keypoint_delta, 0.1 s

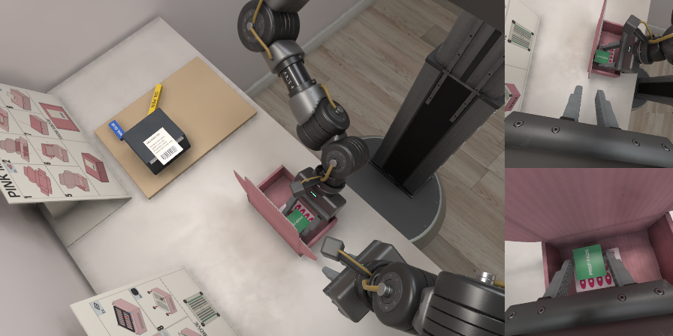R 44 827 226, -43 82 -38, -66 0 75, 56. L 95 637 93, -27 91 32, 75 0 66, 23. Base. Camera 864, -7 91 40, 100 7 0

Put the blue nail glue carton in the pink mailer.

R490450511502499498495494492 L500500500 B500500500
